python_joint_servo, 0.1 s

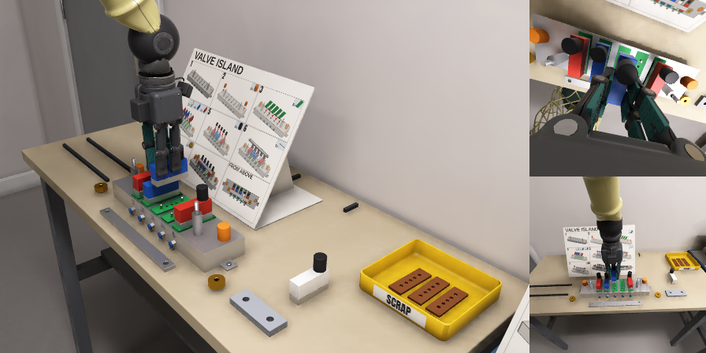R joints 157 0 -9 127 7 -31 -6, 569 -289 141, -1 0 -100, -14 -99 0, 21. Torso joints 606. Camera 17 -1045 570, 66 60 -45, 67 -74 0
arm.servo_j([2.744, 0.000, -0.155, 2.222, 0.122, -0.539, -0.108])
arm.gripper.move(0.021)
torso.move(0.606)

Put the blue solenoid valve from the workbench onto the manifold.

arm.servo_j([2.739, 0.002, -0.155, 2.223, 0.122, -0.531, -0.109])
arm.gripper.move(0.000)
